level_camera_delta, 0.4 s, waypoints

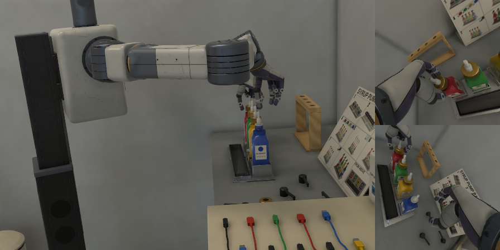R 229 314 1365, 0 100 0, 76 0 65, 49, tips 15 15 124, 24 79 125, 6 79 125, -10 40 66, -21 39 59. L 217 400 1700, 0 100 0, -99 0 -10, 46, tips 15 -16 124, 24 -77 125, 6 -77 125, -10 -41 64, -21 -40 59. Base. Camera 587, -2 26 97, 100 9 0

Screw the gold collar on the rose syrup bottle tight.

R500500500500500500499t500500500i500500500m500501500r500500500l500500499 L501501499500404500500t500500500i500500500m500500500r500500502l500500500 B500500500
